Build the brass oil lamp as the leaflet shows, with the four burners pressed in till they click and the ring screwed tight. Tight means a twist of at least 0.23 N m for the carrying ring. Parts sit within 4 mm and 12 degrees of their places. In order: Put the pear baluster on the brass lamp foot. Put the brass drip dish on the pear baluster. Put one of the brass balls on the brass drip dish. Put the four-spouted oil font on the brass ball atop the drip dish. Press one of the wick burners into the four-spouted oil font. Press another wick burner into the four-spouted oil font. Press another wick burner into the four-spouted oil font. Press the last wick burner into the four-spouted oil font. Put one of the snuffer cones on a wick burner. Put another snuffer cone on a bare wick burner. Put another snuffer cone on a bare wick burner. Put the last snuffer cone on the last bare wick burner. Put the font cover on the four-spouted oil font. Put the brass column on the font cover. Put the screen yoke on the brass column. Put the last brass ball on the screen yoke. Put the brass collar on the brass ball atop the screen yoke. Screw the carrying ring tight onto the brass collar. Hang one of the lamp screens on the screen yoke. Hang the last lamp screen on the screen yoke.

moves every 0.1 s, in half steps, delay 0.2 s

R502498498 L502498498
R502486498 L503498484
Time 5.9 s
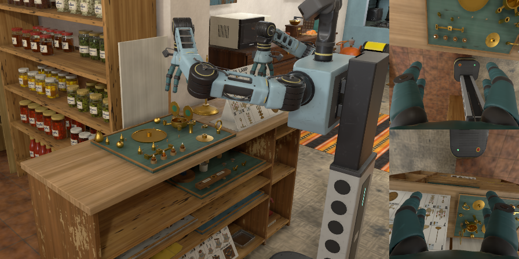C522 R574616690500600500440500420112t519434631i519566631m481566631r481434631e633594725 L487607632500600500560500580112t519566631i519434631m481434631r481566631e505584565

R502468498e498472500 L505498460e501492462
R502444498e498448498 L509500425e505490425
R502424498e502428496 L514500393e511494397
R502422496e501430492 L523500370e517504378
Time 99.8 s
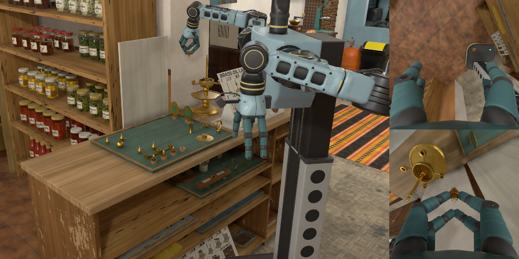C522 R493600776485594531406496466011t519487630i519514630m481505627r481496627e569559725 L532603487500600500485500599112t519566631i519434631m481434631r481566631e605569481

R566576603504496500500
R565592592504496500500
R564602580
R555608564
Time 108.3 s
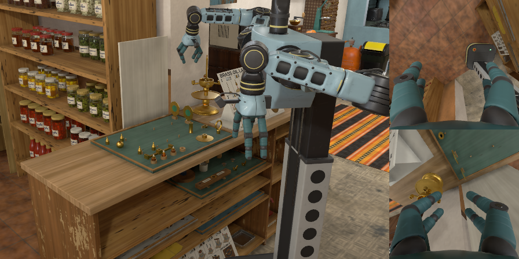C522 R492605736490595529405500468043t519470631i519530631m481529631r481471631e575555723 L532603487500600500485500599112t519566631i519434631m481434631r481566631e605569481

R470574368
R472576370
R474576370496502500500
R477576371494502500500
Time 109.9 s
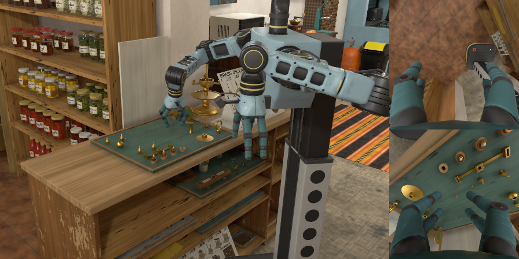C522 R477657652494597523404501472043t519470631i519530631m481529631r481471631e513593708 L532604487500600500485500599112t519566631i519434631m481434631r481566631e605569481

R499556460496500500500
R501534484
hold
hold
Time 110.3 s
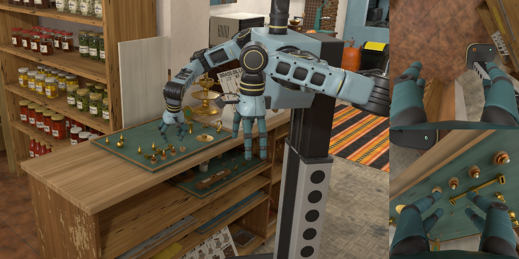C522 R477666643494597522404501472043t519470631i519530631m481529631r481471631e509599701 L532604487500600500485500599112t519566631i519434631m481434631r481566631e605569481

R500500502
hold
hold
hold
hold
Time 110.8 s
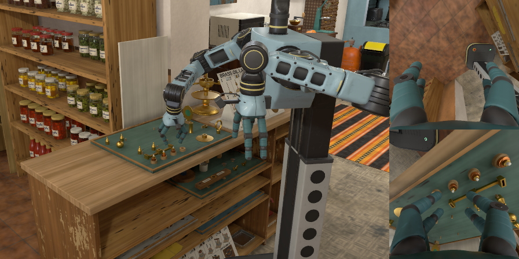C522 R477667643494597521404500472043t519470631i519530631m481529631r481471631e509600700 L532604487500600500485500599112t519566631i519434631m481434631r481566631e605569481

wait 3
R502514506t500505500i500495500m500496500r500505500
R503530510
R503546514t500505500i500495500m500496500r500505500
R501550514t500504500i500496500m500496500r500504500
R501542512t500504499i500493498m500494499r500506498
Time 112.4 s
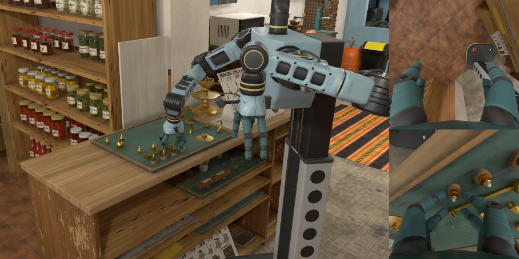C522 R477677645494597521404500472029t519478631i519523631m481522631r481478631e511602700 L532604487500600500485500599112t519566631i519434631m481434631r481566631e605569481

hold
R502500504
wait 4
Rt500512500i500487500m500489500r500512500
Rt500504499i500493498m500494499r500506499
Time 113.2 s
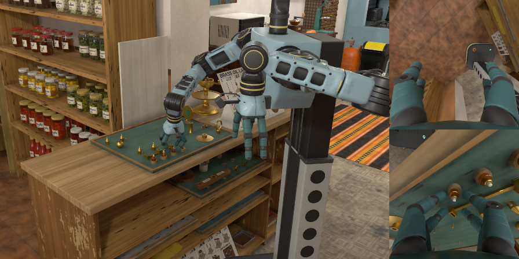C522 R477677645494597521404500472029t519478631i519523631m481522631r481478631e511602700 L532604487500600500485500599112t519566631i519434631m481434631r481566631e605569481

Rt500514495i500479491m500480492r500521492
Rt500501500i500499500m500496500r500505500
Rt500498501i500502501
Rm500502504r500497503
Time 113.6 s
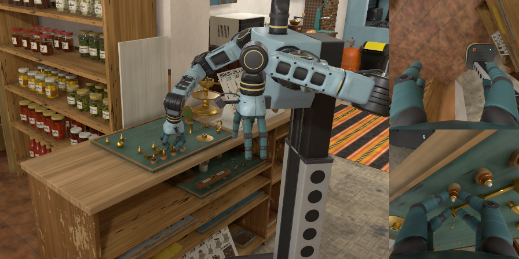C522 R477677645494597521404500472014t519485630i519515630m481508628r481493628e511602700 L532604487500600500485500599112t519566631i519434631m481434631r481566631e605569481

Rt500511496i500483493m500488495r500512494
Rt500522489i500468482m500472482r500528482
Rt500529483i500459471m500465472r500535472
Rm500468475r500532475
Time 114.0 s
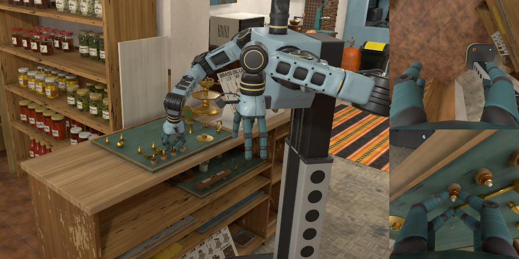C522 R477677645494597521404500472012t519486630i519514630m481506629r481495628e511602700 L532604487500600500485500599112t519566631i519434631m481434631r481566631e605569481

Rt500526485
Rt500525486
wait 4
R500496502
R500494502
R500488502
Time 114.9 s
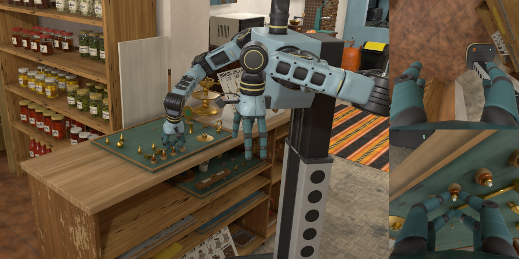C522 R477677645494597521404500472010t519487629i519514630m481505628r481496628e511602700 L532604487500600500485500599112t519566631i519434631m481434631r481566631e605569481

R502484502e496488504
R502476502
R502466502
R502458500
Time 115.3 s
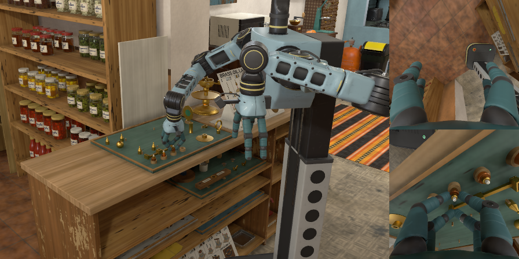C522 R477676646494597521404500472010t519487629i519514630m481505628r481496628e511602701 L532604487500600500485500599112t519566631i519434631m481434631r481566631e605569481

R502456500
R502460502
R502468502
R500478502
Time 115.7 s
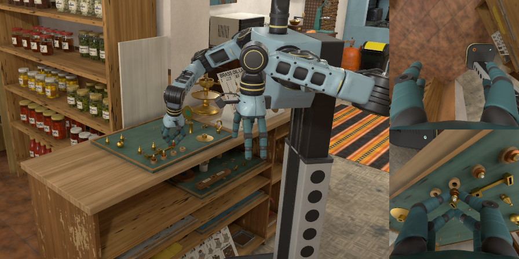C522 R477669645494597521404500472010t519487629i519514630m481505628r481496628e511598702 L532604487500600500485500599112t519566631i519434631m481434631r481566631e605569481

R500488502
hold
hold
hold
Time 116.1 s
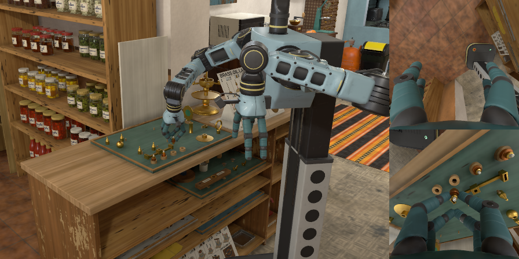C522 R477666646494597521404500472010t519487629i519514630m481505628r481496628e510598703 L532604487500600500485500599112t519566631i519434631m481434631r481566631e605569481

R505480512500498502500
R510462527500494502500
R516444559500492500500
R523438589500490500500
R522440615500488500500
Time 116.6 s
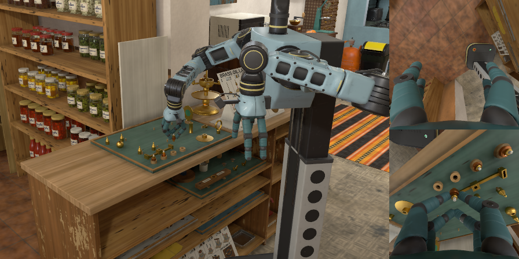C522 R478661649493597521405499469010t519487629i519514630m481505628r481496628e513595706 L532604487500600500485500599112t519566631i519434631m481434631r481566631e605569481

R523446629500488500500
R518452635500486498500t500525487i500460470
R516456637500486498500
R510460640500484498500
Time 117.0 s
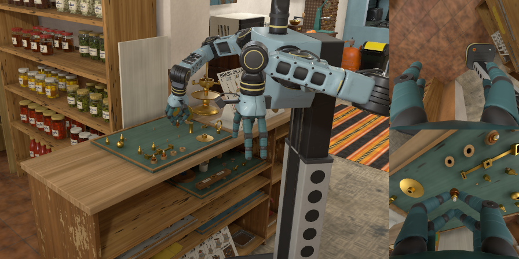C522 R481653665491598520407499464010t519487629i519514630m481505628r481496628e522586717 L532604487500600500485500599112t519566631i519434631m481434631r481566631e605569482

R508462640500484500500
R504464640500484500500
R504464640500484500500e595434513
R502466640500484500500
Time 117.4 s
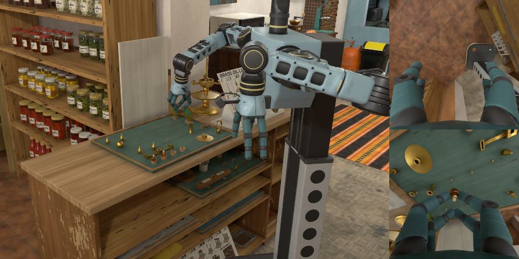C522 R482646690490598519411499455010t519487629i519514630m481505628r481496628e543568726 L532604487500600500485500599112t519566631i519434631m481434631r481566631e605569481

R502466640500484500500
R504466640500484500500
R506466640500484500500
R508468642500484500500
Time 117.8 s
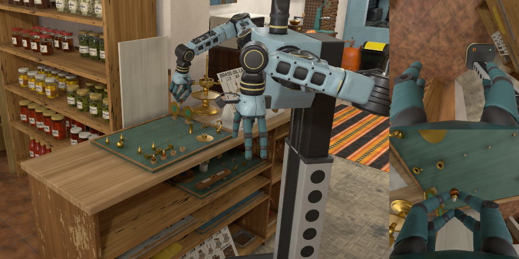C522 R482641712488598517415499447010t519487629i519514630m481505628r481496628e556560727 L532604487500600500485500599112t519566631i519434631m481434631r481566631e605569481

R510468642500486500500
R514470641500486500500e532492496
R518470639502486500500
R522472639502488500500
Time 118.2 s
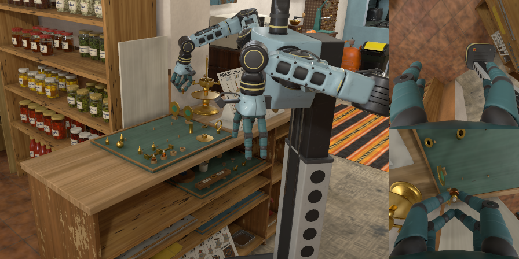C522 R484636735487598515420499440010t519487629i519514630m481505628r481496628e563556726 L532603487500600500485500599112t519566631i519434631m481434631r481566631e605569481

R526474638502488500500
R528478638500488500500
R530480638500488500500
R534484638500490502500
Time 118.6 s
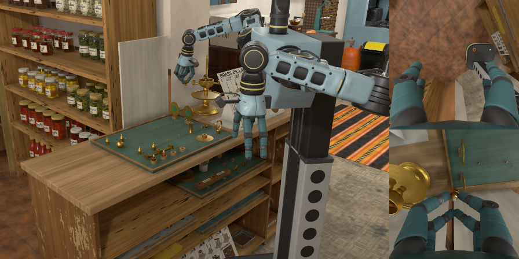C522 R488632757487598514424499434010t519487629i519514630m481505628r481496628e564557726 L532603487500600500485500599112t519566631i519434631m481434631r481566631e605569481

R536490636502490500500
R537500626502490500500
R534508610502490500500
R526518580502492500500
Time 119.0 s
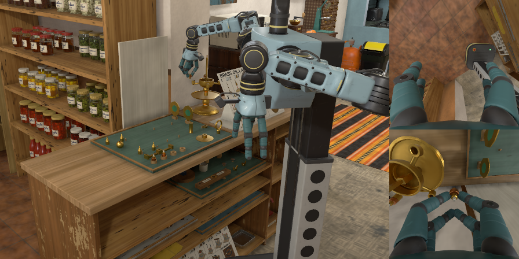C522 R493630779485598512429498430010t519487629i519514630m481505628r481496628e560560727 L532603487500600500485500599112t519566631i519434631m481434631r481566631e605569481

R518524551
R508518525
hold
hold
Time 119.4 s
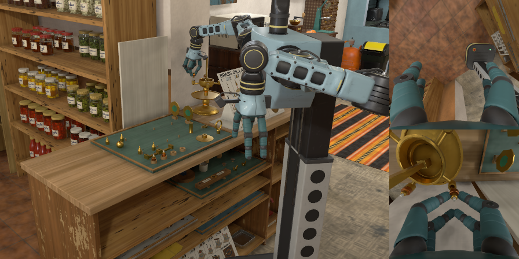C522 R497634790485598512431498428010t519487629i519514630m481505628r481496628e554564727 L532603488500600500485500599112t519566631i519434631m481434631r481566631e605569481

R500500498502498500500
hold
hold
R502500498500500500500
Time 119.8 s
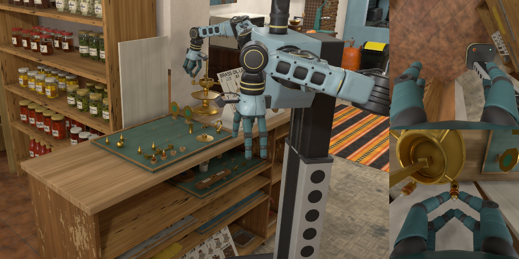C522 R496634791485598512432499427010t519487629i519514630m481505628r481496628e554564727 L532603487500600500485500599112t519566631i519434631m481434631r481566631e605569481

hold
Rt500524487i500459469
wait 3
R500500498
R498502496
R498506496
R500510498
R502512498
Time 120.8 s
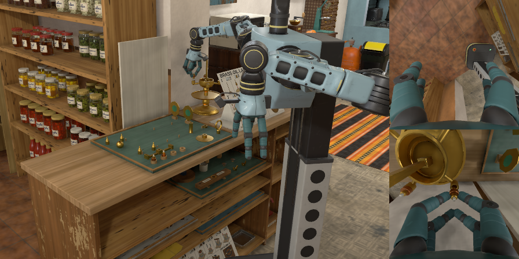C522 R496634790485598512432499427010t519487629i519513630m481505628r481496628e554565727 L532603488500600500485500599112t519566631i519434631m481434631r481566631e605569481

R502512498
R502514498
R502514500
R502514500
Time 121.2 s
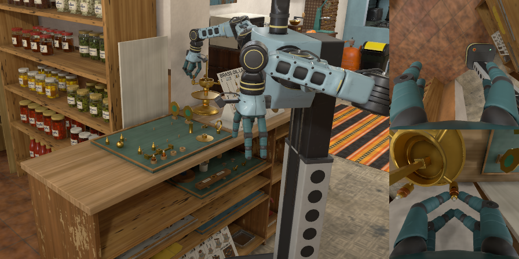C522 R496637790485598512432499427010t519487629i519513630m481505628r481496628e553565727 L532603488500600500485500599112t519566631i519434631m481434631r481566631e605569481

R502514500
R502512498
R502510498
hold
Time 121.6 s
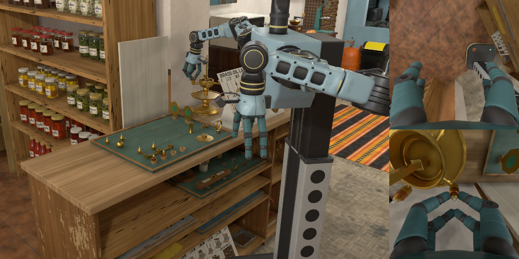C522 R496639790485598512432498427010t519487629i519513630m481505628r481496628e553566727 L532603488500600500485500599112t519566631i519434631m481434631r481566631e605569481

hold
hold
R502498500
R502494500
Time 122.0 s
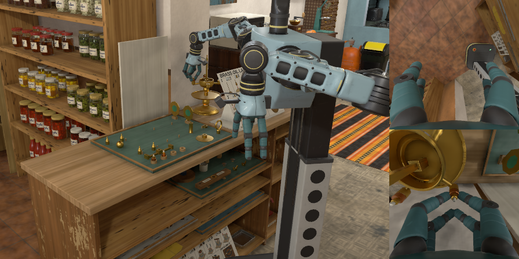C522 R496640790485598512431499427010t519487629i519514630m481505628r481496628e552566727 L532604487500600500485500599112t519566631i519434631m481434631r481566631e605569481

R502490500
R502488500
hold
hold
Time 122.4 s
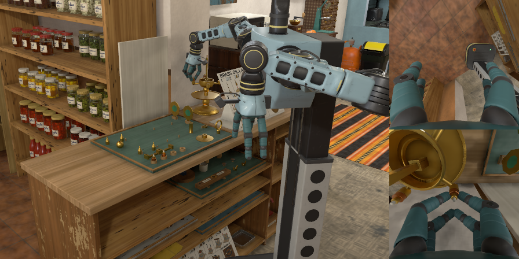C522 R496639790485598512432499427010t519487629i519513630m481505628r481496628e553566727 L532603488500600500485500599112t519566631i519434631m481434631r481566631e605569481

R502492498
hold
hold
hold
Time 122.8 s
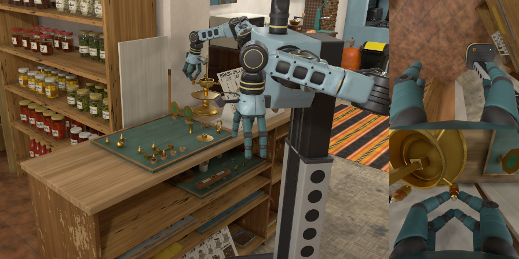C522 R496639791485598512432499427010t519487630i519513630m481505628r481496628e553565727 L532603488500600500485500599112t519566631i519434631m481434631r481566631e605569481

R502496496t500513495i500476488m500482490r500518490
R502500496t500501500i500501500m500501500r500501500
Rt500498500i500502500m500502500r500498500
Rt500496500i500504500m500504500r500496500
R502496498t500489500i500510500m500513501r500486501
R504492498t500484500i500516500m500519502r500480502
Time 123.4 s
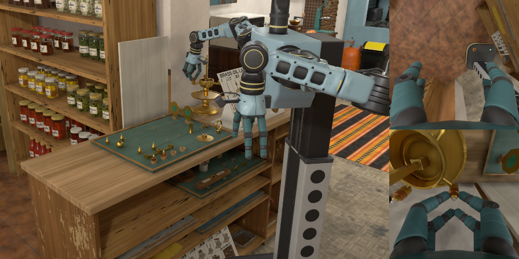C522 R496639790485598512432499427015t519485630i519516631m481508629r481494629e553565727 L532603488500600500485500599112t519566631i519434631m481434631r481566631e605569481

R506476496t500490501i500511500m500517502r500482502
R509458491m500511501r500488501
R509440487498502498500i500501500m500506500
R505434482496500494500m500503500
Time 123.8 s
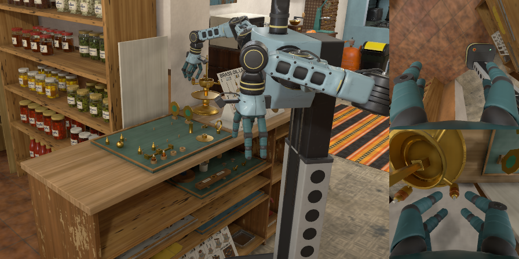C522 R496637790485598512432499427043t519470631i519529631m481525631r481475630e555564727 L532603488500600500485500599112t519566631i519434631m481434631r481566631e605569481

R484448469491500491500
R456470453489500487500m500501500
R433498431487500485500
R421518410489500487500
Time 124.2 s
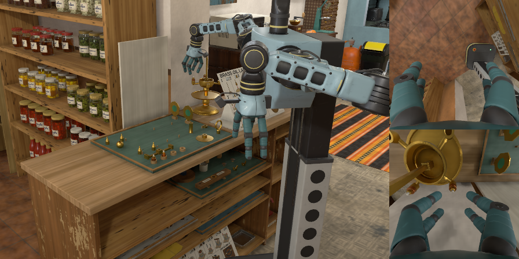C522 R496628787488599510431499427043t519470631i519530631m481529631r481471631e555563727 L532603487500600500485500599112t519566631i519434631m481434631r481566631e605569481

R426530389491500489500
R439534376493500492500
R456532365
R470530360496500498500
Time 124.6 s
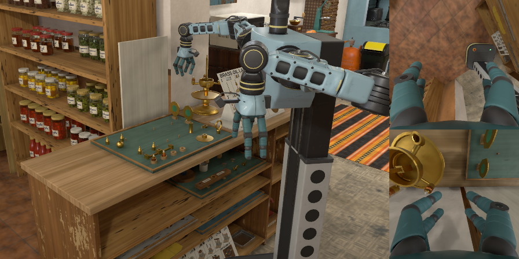C522 R484630772496600504431500428043t519470631i519530631m481529631r481471631e549565727 L532603488500600500485500599112t519566631i519434631m481434631r481566631e605569481

R485528355
R495526354e526490500
R503524353e522494500
R507520353
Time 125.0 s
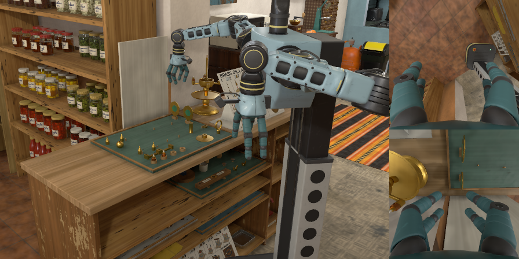C522 R479635750497600503431500428043t519470631i519530631m481529631r481471631e552563727 L532603487500600500485500599112t519566631i519434631m481434631r481566631e605569481

R513520353498500502500
R515518352500500502500
R517518352500500502500
R517516352500500504500
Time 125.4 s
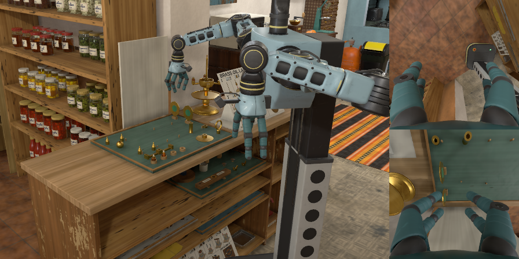C522 R479639730497600503431500428043t519470631i519530631m481529631r481471631e554562727 L532603487500600500485500599112t519566631i519434631m481434631r481566631e605569481

R515516352500500504500
R513518353502498504500
R511520353502498504500
R507520353502500506500
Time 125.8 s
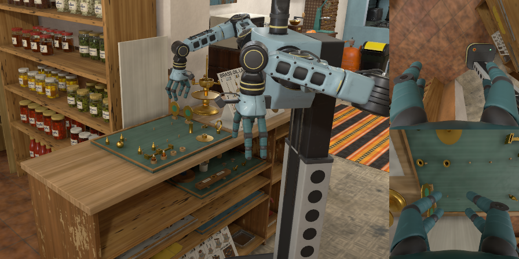C522 R481642704495600505431500428043t519470631i519530631m481529631r481471631e551563727 L532604487500600500485500599112t519566631i519434631m481434631r481566631e605569481

R503522353504500506500
R499524354505500508500
R493528354507500508500e391580462
R487530357507500510500e384582444
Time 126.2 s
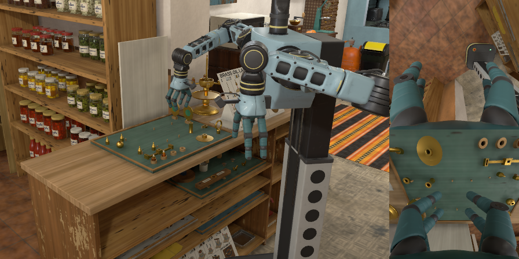C522 R482645683492599508431500428043t519470631i519530631m481529631r481471631e542569726 L532604487500600500485500599112t519566631i519434631m481434631r481566631e605569481

R480534359507500510500
R472540362509498511500
R464548366509500513500
R457554375511500515500
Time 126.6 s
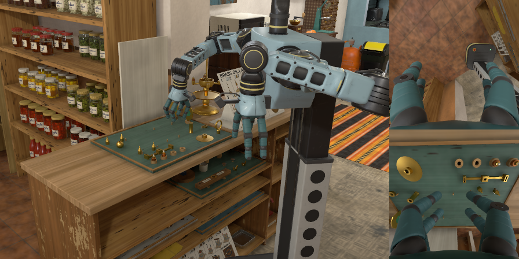C522 R480650660488599512431501428043t519470631i519530631m481529631r481471631e524583719 L532604487500600500485500599112t519566631i519434631m481434631r481566631e605569481

R452560391513500515500
R453564411513498517500
R462558441511498515500
R474548468509498513500
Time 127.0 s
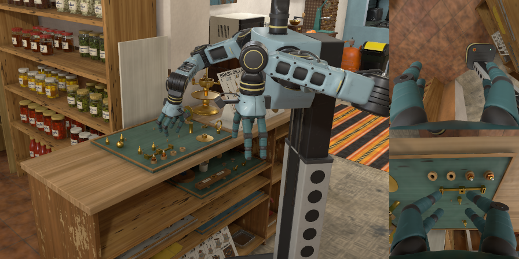C522 R473658640482597518431501428043t519470631i519530631m481529631r481471631e508596701 L532604487500600500485500599112t519566631i519434631m481434631r481566631e605569481

R487530489507500510500
hold
R498506504500500504500
hold
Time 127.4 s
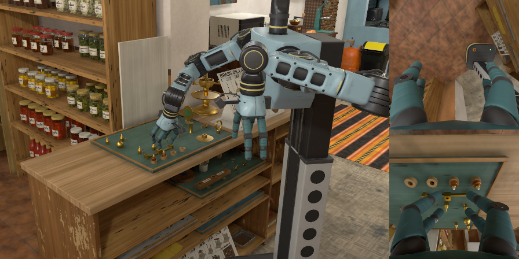C522 R467667632475594525431501428043t519471631i519530631m481529631r481471631e503602690 L532604487500600500485500599112t519566631i519434631m481434631r481566631e605569481

hold
hold
hold
hold
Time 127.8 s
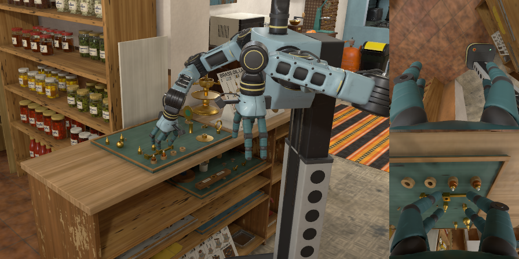C522 R467667632474593525431500427043t519471631i519530631m481529631r481471631e503602690 L532604487500600500485500599112t519566631i519434631m481434631r481566631e605569481

hold
R502500504
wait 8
R500512504t500505499i500496500m500496500r500504500
R498528506t500505499i500495500m500495500
R497542508t500505500i500495500r500504500e502506494
R497546508t500504500i500495500m500495500r500504500
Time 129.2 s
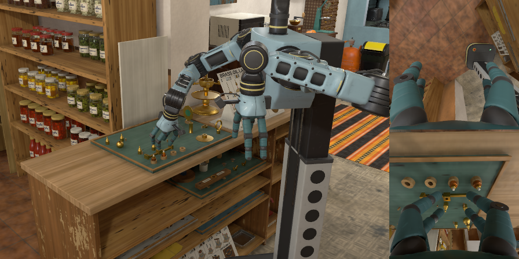C522 R467668632474593525431500428039t519473631i519528631m481528631r481473631e504602690 L532604487500600500485500599112t519566631i519434631m481434631r481566631e605569481

R497540508500500500500i500494499m500494499r500505499
R498530506t500512496i500480494m500480494r500520494
R498516504t500504499i500494499m500494499r500506499
Rt500497502i500504502m500504502r500496502
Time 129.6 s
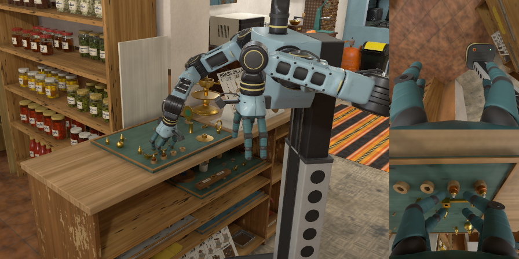C522 R466675633474593525431500428027t519478631i519521630m481521630r481478630e504603689 L532604487500600500485500599112t519566631i519434631m481434631r481566631e605569481

Ri500510503
Rt500496501m500507502
R502500502
R502500502i500501500
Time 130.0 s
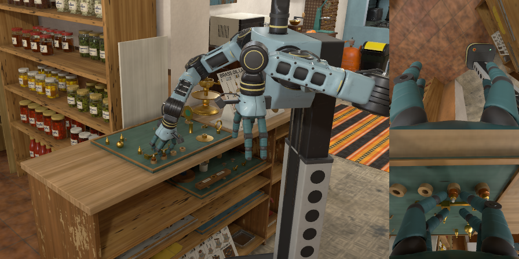C522 R466677633474593525431500428026t519478631i519521631m481520631r481480631e504604689 L532604487500600500485500599112t519566631i519434631m481434631r481566631e605569482

Rt500512500i500488500m500489500r500512500
Rt500507498i500489497m500488497r500511497
Rt500503500i500496500m500496500r500504500
Rt500501500i500498500m500496500r500503500
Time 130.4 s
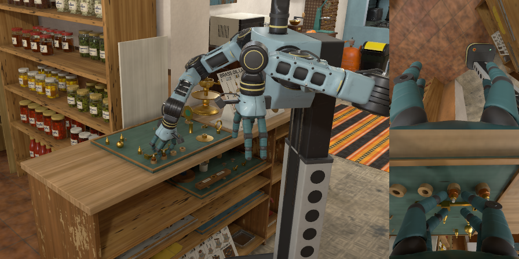C522 R466677634474593525431500428015t519485631i519516631m481515631r481486631e504604689 L532604487500600500485500599112t519566631i519434631m481434631r481566631e605569481

Rt500514495i500482493m500483493r500517493
Rt500524488i500466481m500468481r500532481
Rt500528483i500459471m500465473r500535473
Rt500526485m500470476r500530476
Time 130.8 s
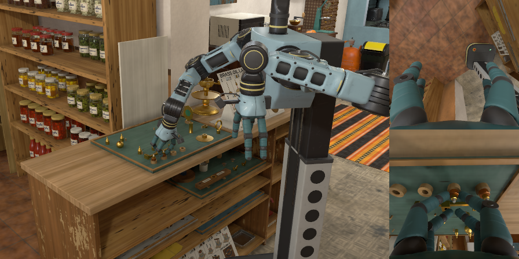C522 R466677634474593525431500428012t519487630i519515631m481505628r481495628e504604689 L532604487500600500485500599112t519566631i519434631m481434631r481566631e605569481

Rt500526485i500459470m500469476r500531476
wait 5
R502498502
R500494502
R500490502
R500482502
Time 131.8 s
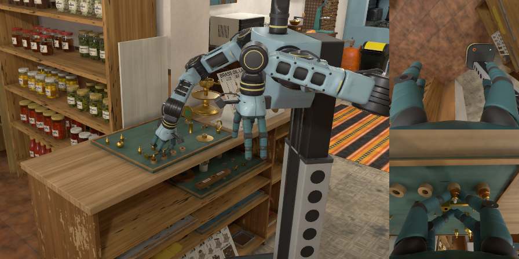C522 R466677634474593525431500428011t519488629i519514631m481505628r481495627e504604689 L532604487500600500485500599112t519566631i519434631m481434631r481566631e605569481

R502474502
R502466502
R502460502
R502456502
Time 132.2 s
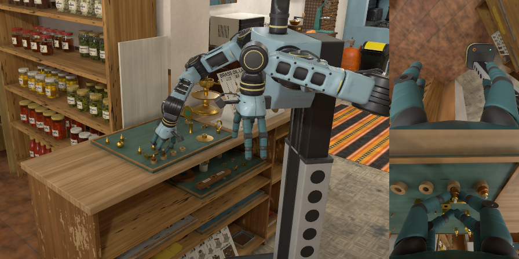C522 R465674634474593525431500428011t519488629i519514631m481505628r481495627e504602690 L532604487500600500485500599112t519566631i519434631m481434631r481566631e605569481

R502460502t499525486i500458469
R502466502
R502478502
hold
